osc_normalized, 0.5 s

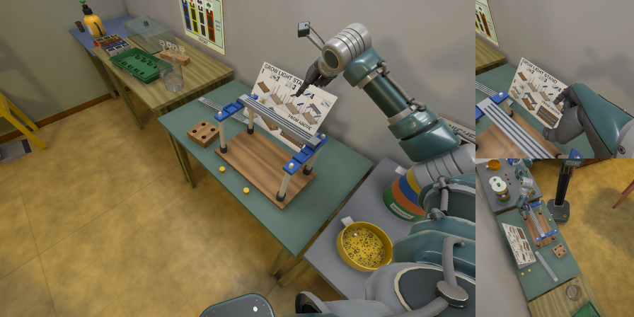R 628 -376 366, 27 25 -93, 68 -73 0, 36, tips 15 11 124, 15 82 125, 7 44 74, -10 40 66, -21 39 59. Base. Head -15 52. Camera 126 -25 737, 59 -16 -79, -26 -97 0

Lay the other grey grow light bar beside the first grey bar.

[0.007, -0.022, -0.034, 0.010, -0.007, 0.035, 0.25, 0.000, 0.000, 0.000, 0.000, 0.000, 0.000, 0.000, 0.000, 0.000, 0.000, 0.000, 0.000, 0.000, 0.000, 0.000, 0.000, 0.000, 0.000, 0.000, 0.000]
